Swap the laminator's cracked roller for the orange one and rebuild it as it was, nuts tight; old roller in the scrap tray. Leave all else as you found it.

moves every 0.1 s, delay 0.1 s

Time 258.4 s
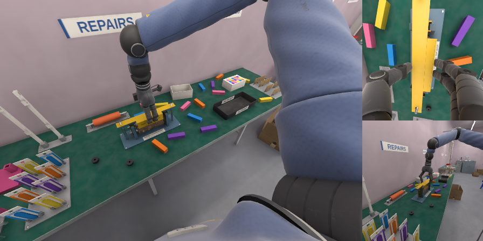C545 R461619376494599511551513415048t500464677i515535679m485535679e566494376

Rt500518494i500488496m500486495
Rt500522493i500484496m500483495
hold
Rt500522493i500482496m500480495
hold
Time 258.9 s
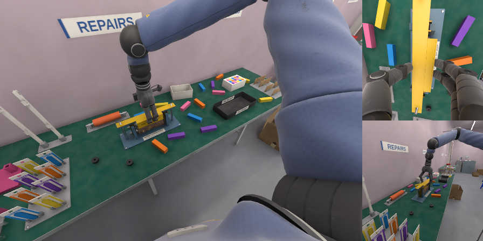C545 R461619376494599511551513415046t500465676i515534677m485534678e566494376

hold
R499488498
R499478498
R499469497
R498467494499500499500
R494469486497500498500e496483492
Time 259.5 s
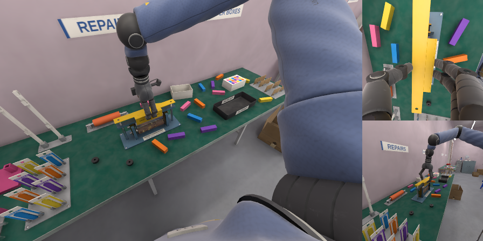C545 R461610375494599511551513415046t500465676i515534678m485534678e568490374

R489476475495500497500e487485494
R483488462493500495500e475492498
R478499451490500494500e464500501
R474505441488499493500e455505503
R472506435487499492500e449508503
